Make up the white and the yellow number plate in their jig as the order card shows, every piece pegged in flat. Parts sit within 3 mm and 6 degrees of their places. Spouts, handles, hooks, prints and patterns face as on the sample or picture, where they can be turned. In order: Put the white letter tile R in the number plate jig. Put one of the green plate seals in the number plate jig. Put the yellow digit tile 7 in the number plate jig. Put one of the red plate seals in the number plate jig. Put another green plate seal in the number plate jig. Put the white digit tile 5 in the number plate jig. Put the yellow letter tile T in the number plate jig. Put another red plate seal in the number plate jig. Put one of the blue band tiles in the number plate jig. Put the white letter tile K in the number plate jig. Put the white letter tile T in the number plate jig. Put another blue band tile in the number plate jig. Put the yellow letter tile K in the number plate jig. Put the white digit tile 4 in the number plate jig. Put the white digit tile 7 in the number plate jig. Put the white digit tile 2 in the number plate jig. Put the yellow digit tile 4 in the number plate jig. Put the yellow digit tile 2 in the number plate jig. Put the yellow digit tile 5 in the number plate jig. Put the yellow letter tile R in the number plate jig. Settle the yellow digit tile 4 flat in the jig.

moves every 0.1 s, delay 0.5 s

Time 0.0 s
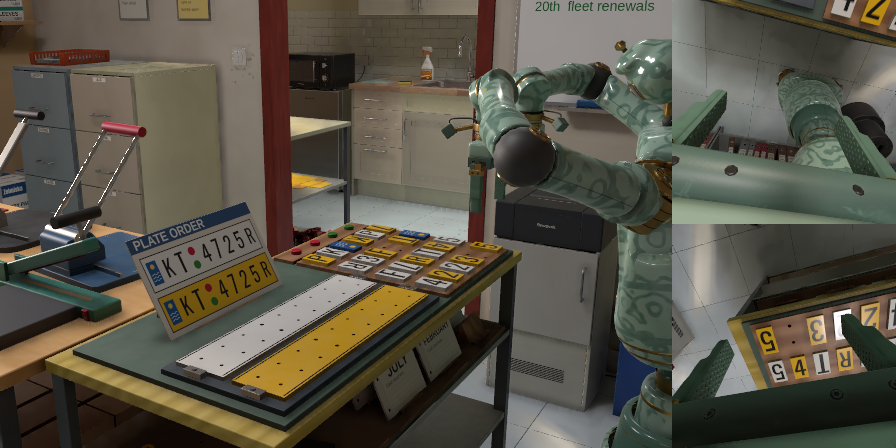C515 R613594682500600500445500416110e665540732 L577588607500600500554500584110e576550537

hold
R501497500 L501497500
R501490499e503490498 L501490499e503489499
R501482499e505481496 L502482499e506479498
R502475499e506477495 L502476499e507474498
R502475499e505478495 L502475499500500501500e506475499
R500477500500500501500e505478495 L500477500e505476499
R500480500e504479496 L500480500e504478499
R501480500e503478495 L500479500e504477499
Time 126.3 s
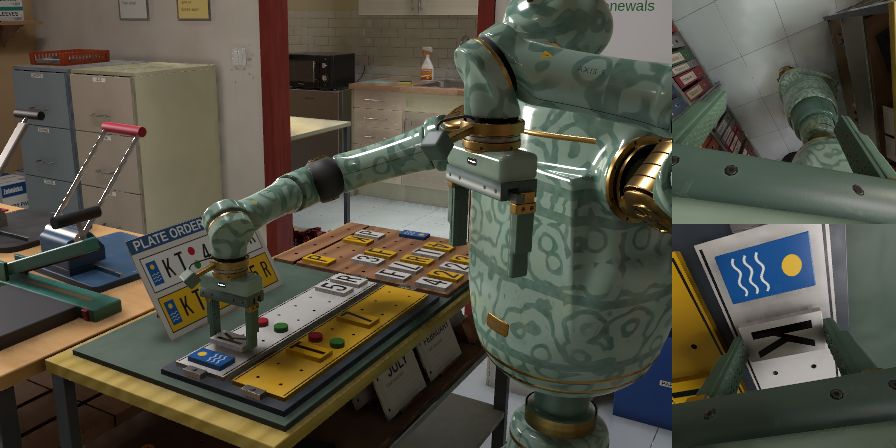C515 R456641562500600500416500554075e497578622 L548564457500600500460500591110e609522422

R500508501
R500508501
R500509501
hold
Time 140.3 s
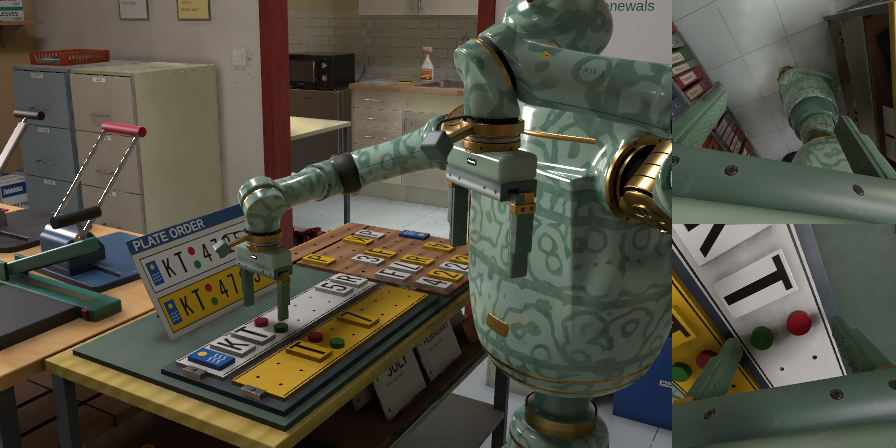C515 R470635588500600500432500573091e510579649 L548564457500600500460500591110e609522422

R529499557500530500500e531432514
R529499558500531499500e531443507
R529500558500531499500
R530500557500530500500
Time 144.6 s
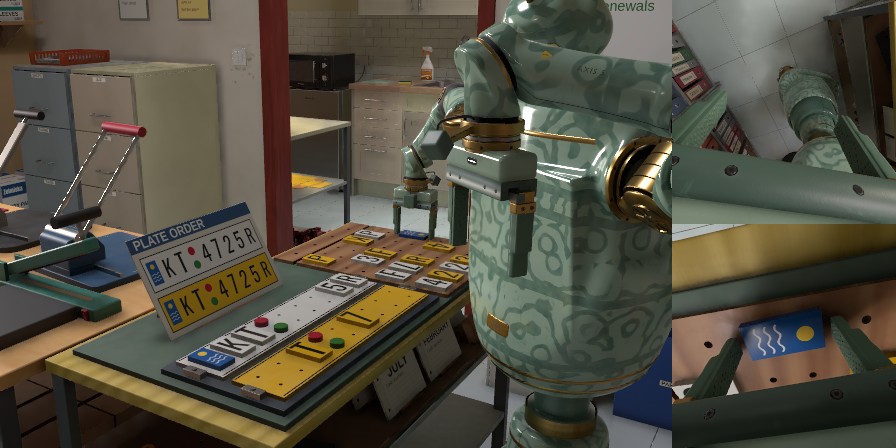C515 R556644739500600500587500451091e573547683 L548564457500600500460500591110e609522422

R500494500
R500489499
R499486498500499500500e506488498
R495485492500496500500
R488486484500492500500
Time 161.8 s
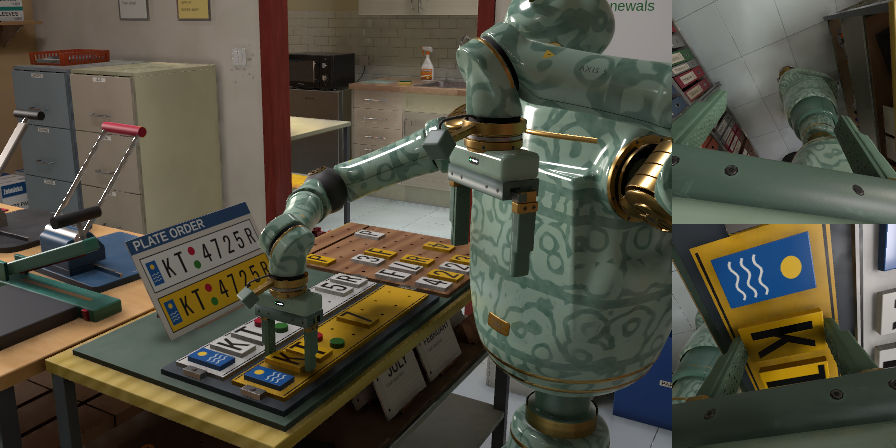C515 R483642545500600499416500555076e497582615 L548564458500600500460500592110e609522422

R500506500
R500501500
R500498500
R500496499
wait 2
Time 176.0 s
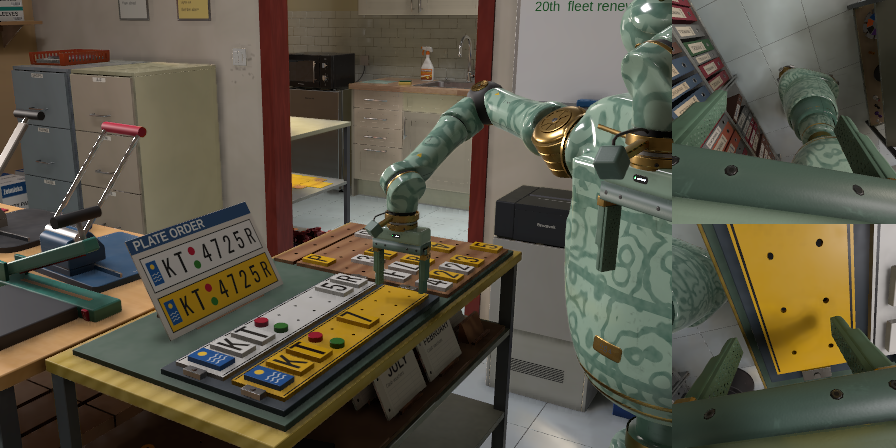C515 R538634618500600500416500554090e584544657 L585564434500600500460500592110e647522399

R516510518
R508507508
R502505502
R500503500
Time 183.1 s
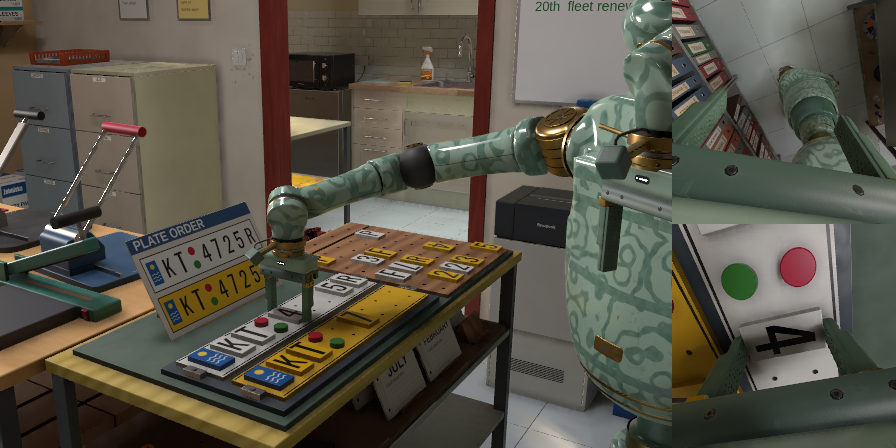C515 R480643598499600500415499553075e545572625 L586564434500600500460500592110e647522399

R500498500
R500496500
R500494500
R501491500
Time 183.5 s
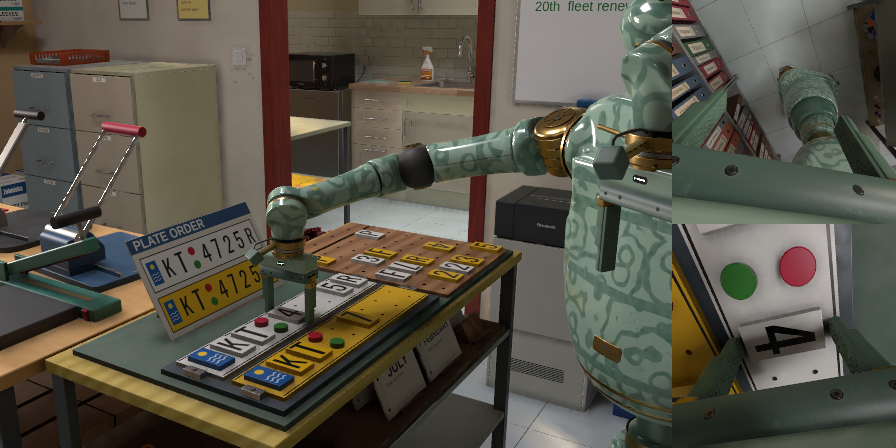C515 R480643598500600500415500553088e545572625 L585564434500600500460500592110e647522399

R502489502
R507488508
R514487515500500500503
R524490527
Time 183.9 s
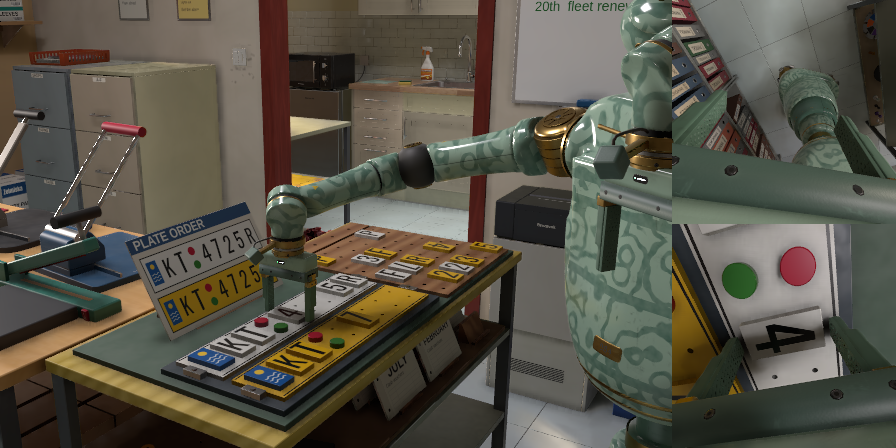C515 R480642598500600500415500553088e545571625 L585564434500600500460500592110e647522399

R532494537
R537497544
R540499546
R541500546
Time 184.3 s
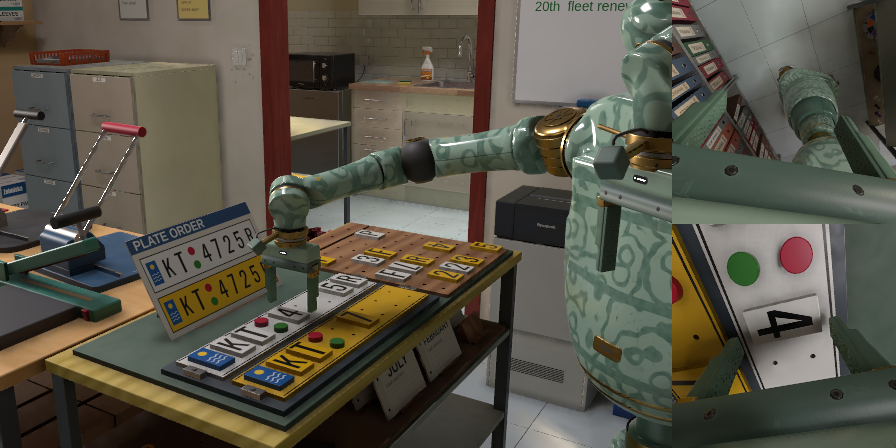C515 R482637601500600500415500553088e546569628 L585564434500600500460500592110e647522399

R540500546
R540500547
R540500547500501500500e535473515
R540500547e536476512
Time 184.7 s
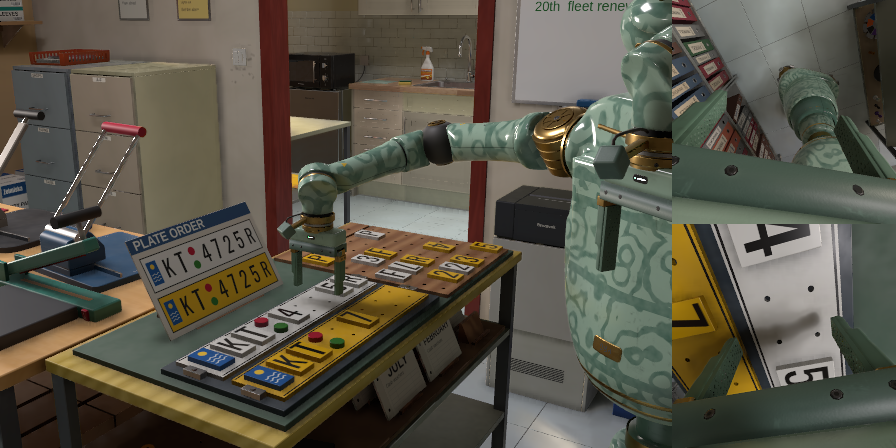C515 R496635617500600500415500553091e558563642 L585564434500600500460500592110e647522399

R540501546e532478508
R540501547e532481506
R540502546
R537504544
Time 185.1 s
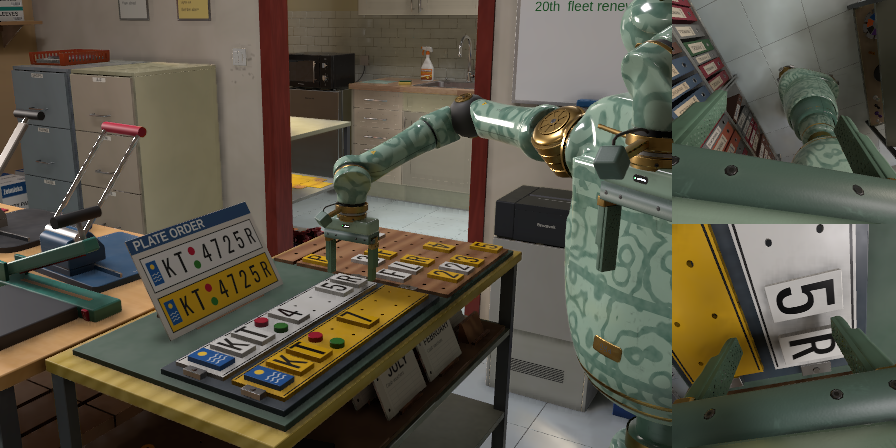C515 R511635635500600500415500553091e575550653 L585564434500600500460500592110e647522399

R533507539
R524509528
R515509518
R507507509
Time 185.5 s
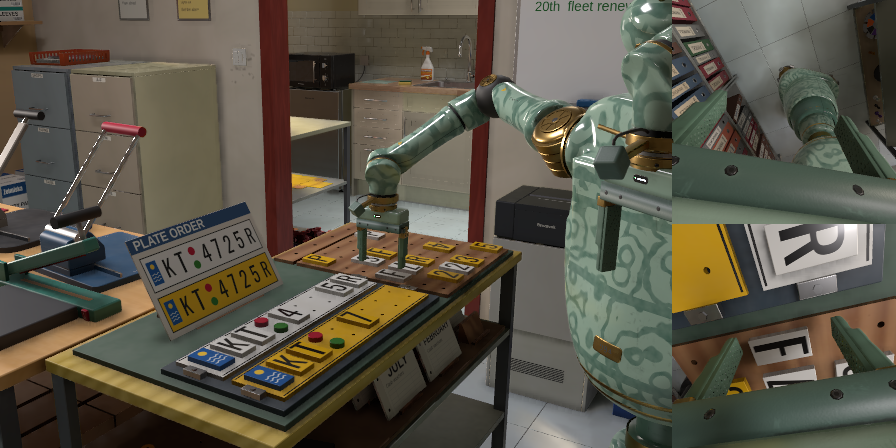C515 R531635658500600500416500554091e590541658 L585564434500600500460500592110e647522399

R502505503
hold
hold
R500500499
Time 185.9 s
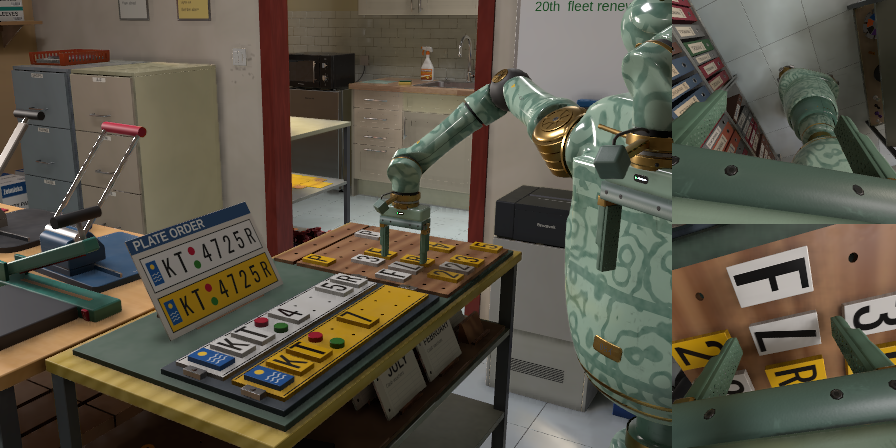C515 R544638673500600500416500554091e597537658 L585564434500600500460500592110e647522399

hold
hold
R501503501
R501506501
R501508501
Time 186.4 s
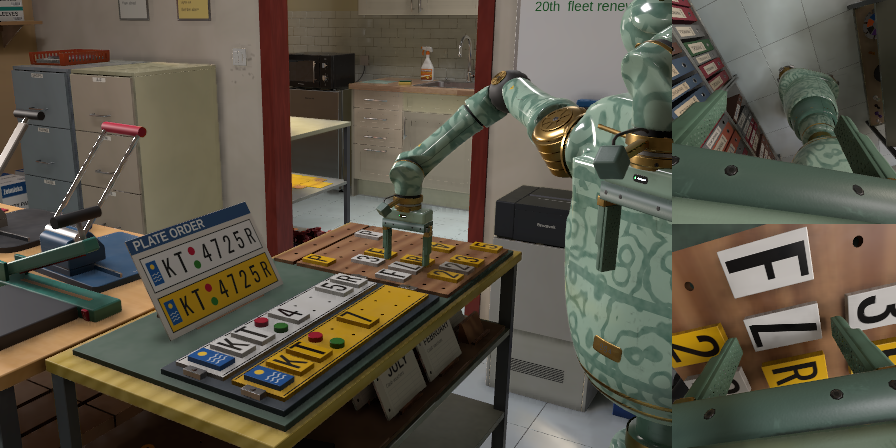C515 R545640674500600500416500554091e597538658 L585564434500600500460500592110e647522399

R501509500
R500507500
R500504501500500501460
R501502500500500500460
R501500500500500500460
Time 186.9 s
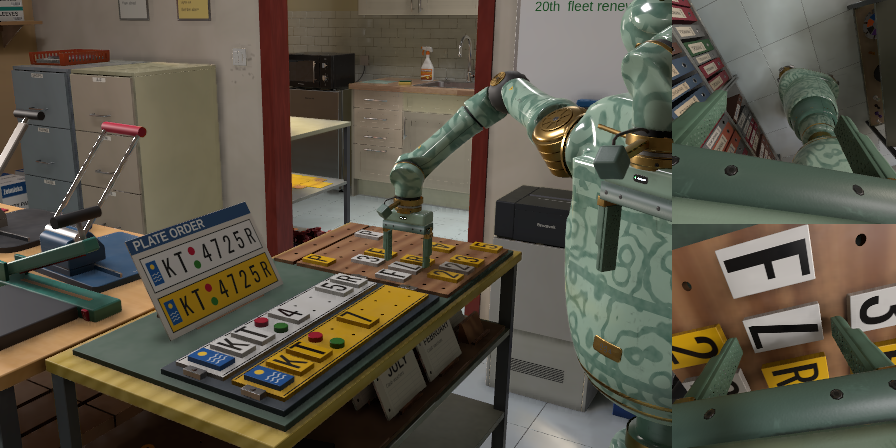C515 R545642675500600500416500554091e597539659 L585564434500600500460500592110e647522399

R500500500500500500490
R500500500500500500490
R500497500500500500490
R500493500
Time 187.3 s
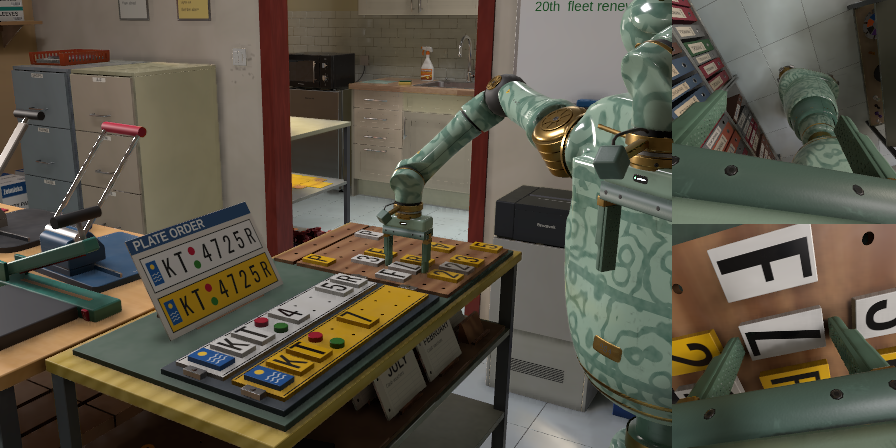C515 R545645675500600500416500554075e595540659 L585564434500600500460500592110e647522399

R500489500
R500486499500501500500
R496484495500507500500e507495500
R491484489500514500500
R484487482500524499500
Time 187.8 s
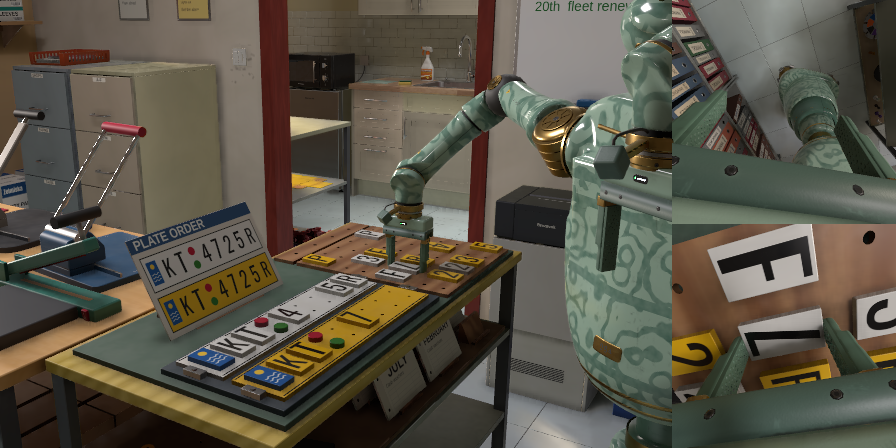C515 R545644675500600500416500554075e595540659 L585564434500600500460500592110e647522399

R478491475499534499500
R474496471499540499500
R473498469500543500500e484510499
R473499468500544500500
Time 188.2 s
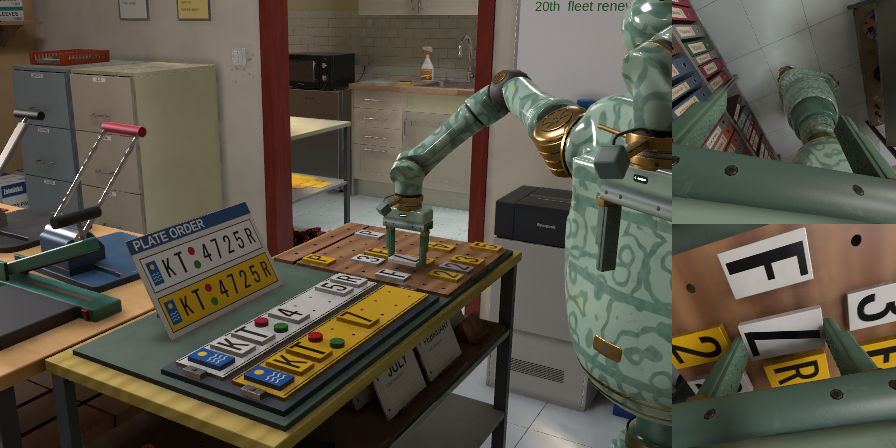C515 R545639674500600500418500557075e598538658 L585564434500600500460500592110e647522399

R473499468499544500500
R473500469499544499500
R472500469500544499500
R472499468500544499500
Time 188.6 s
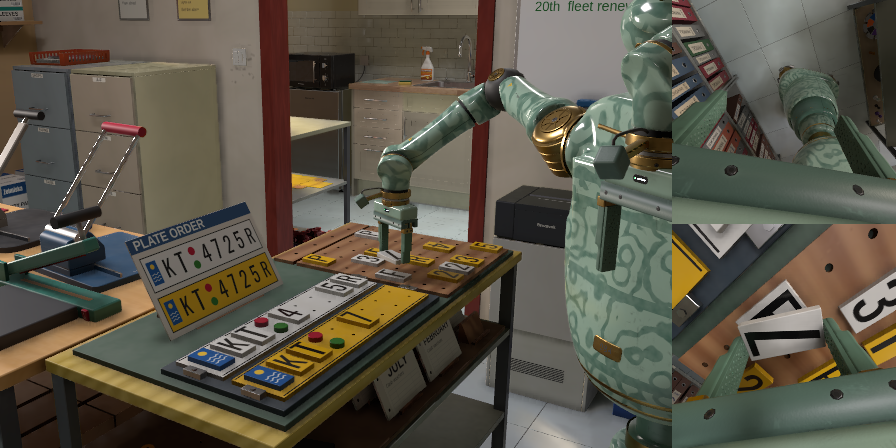C515 R535635664500600500453500588075e593537658 L585564434500600500460500592110e647522399

R472499468500544500500
R472499469500544500500
R473499469499544500500
R473499468499544499500
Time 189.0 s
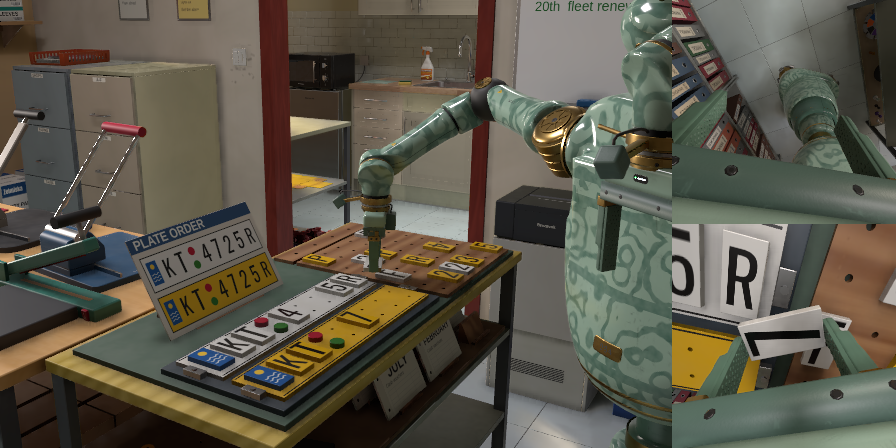C515 R523635650500600500518500598075e585543657 L585564434500600500460500592110e647522399

R472499469500544499500
R472500469500544500500
R472501469500543500500
R474503471500541500500e473514478
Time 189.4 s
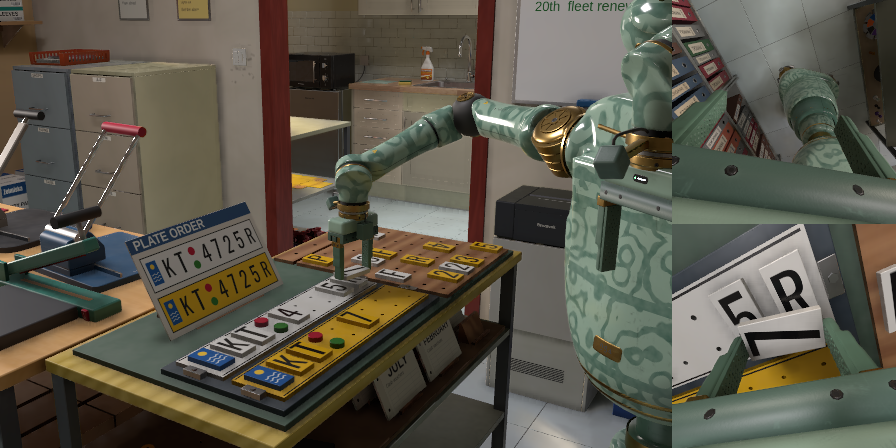C515 R511635636500600500575500566075e574551653 L585564434500600500460500592110e647522399

R477505474500537500500
R483506481500527500500
R490508488500517500500
R495506494500508500500
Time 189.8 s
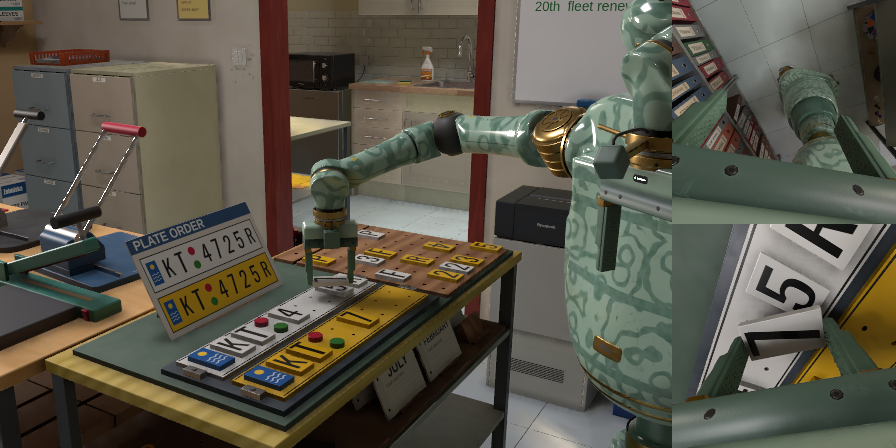C515 R498635622500600500600500505075e563560647 L585564434500600500460500592110e647522399

R499504498
R501502500
hold
hold
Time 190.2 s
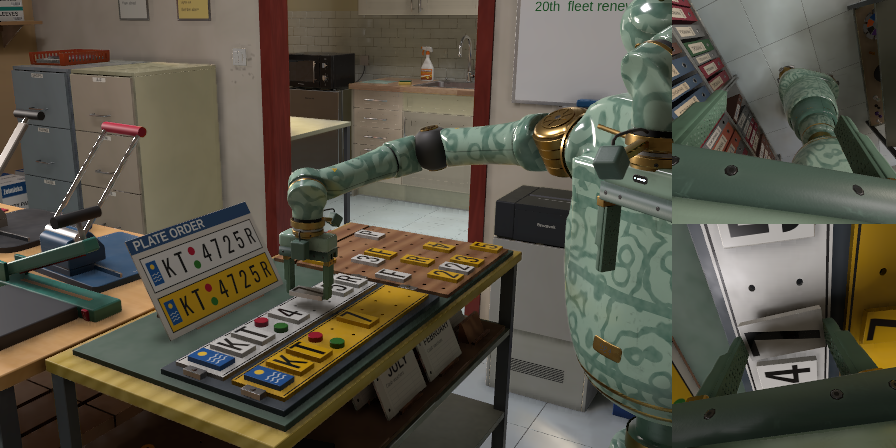C515 R488637611500600500588500453075e553566638 L585564434500600500460500592110e647522399

R499500499500501500500
R498501499
R499501499
R500501499
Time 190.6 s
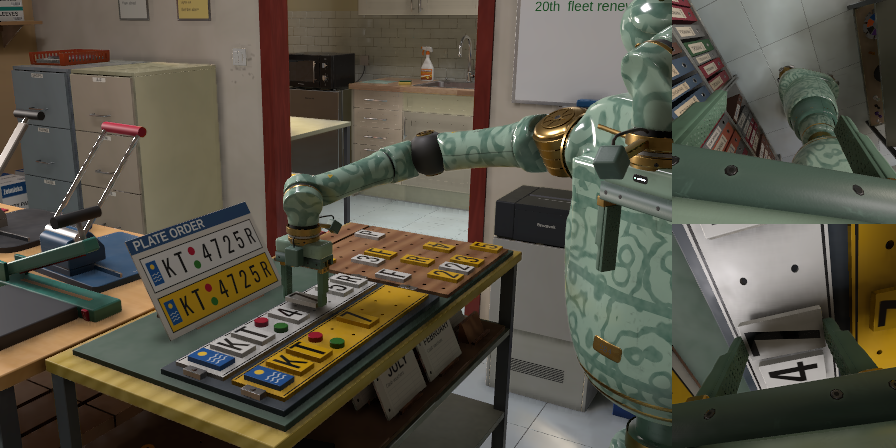C515 R487640609500600500585500447075e552567636 L585564434500600500460500592110e647522399

R500501500
R500502500
R500504500
R500505500
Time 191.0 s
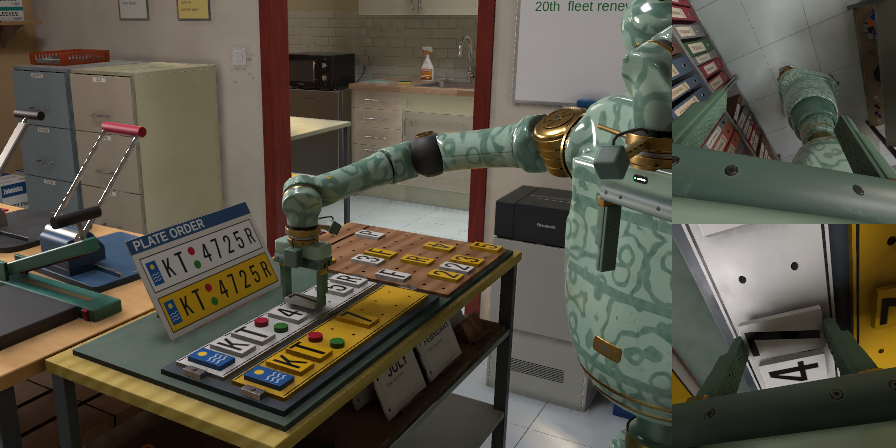C515 R487640609500600500584500446075e551567635 L585564434500600500460500592110e647522399

R501505500
R501506500
R500508500
R500508500
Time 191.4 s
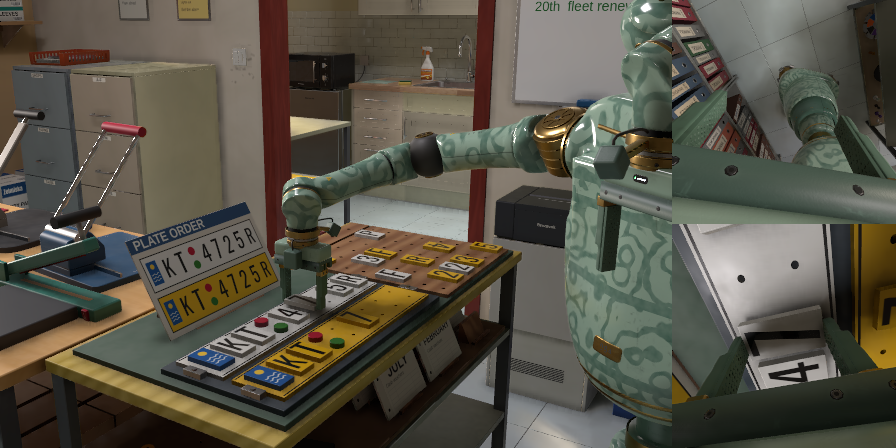C515 R486641609500600500584500446075e551568635 L585564434500600500460500592110e647522399

R500508500
hold
R501507500499500500500
hold
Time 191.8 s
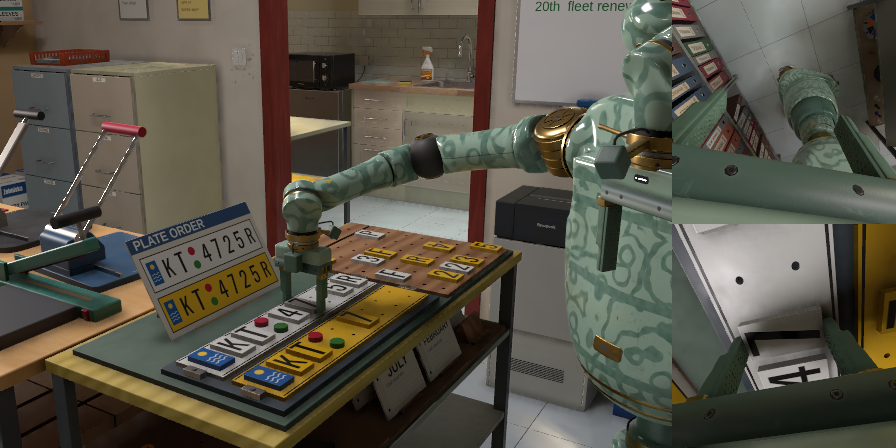C515 R486643609500600500584500446075e551569634 L585564434500600500460500592110e647522399

hold
R501503500
R501500500500500500513
hold
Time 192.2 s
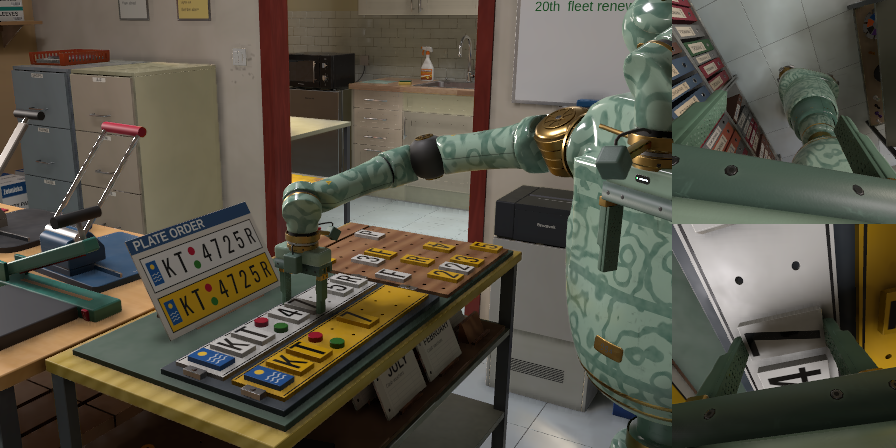C515 R486643609500600501584500446075e551569634 L586564434500600500460500592110e647522399

hold
hold
R500499500
R500497500
R500494500
